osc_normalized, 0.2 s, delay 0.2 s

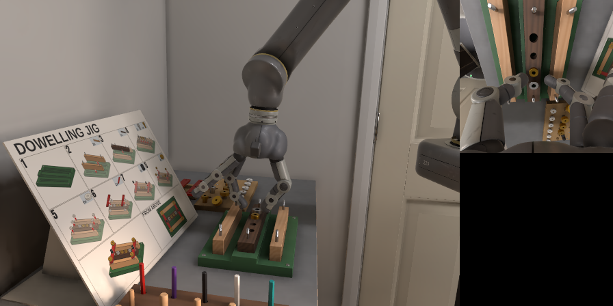R 526 -102 948, 6 -3 -100, 90 -42 7, 29, tips 0 -27 176, 30 123 158, 0 25 178, -30 122 160. Base. Camera 743 673 1243, -20 -95 -23, -98 20 2

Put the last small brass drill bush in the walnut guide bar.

[0.106, -0.270, 0.023, -0.001, 0.012, -0.413, 0.63, 0.000, 0.000, 0.000, 0.000, 0.012, -0.007, 0.000, 0.000, 0.000, 0.000, 0.003, -0.006, 0.000, 0.000, 0.000]
